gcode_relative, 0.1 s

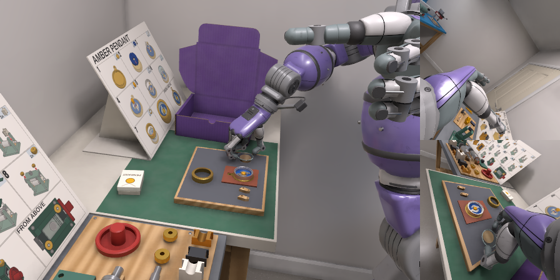R 434 -206 20, 0 0 -100, 87 49 0, 30, tips 16 16 107, 16 78 107, 7 43 74, -10 40 66. L 434 349 458, 93 36 -2, 36 -93 -3, 96, tips 15 12 123, 21 -106 124, 4 -106 125, -13 -107 122. Base. Camera 536 660 540, -1 -88 -48, -100 -2 5

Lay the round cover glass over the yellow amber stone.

T1 G91 G1 X0.0 Y0.0 Z0.0 A0.0 B0.0 C0.0 S28.5
T1 M100 (thumb) -0.2 2.8 -0.2
T1 M100 (index) 0.0 -2.6 0.0
